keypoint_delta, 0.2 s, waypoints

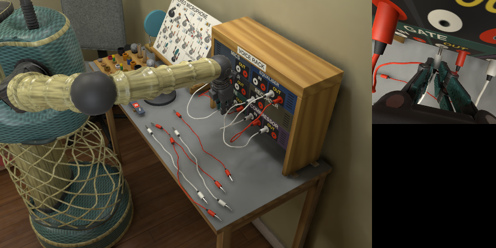R 128 887 1149, 14 95 28, 51 17 -84, 14. Camera 1827, -2 65 76, 100 3 0

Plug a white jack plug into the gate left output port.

R513501509518499495504494518
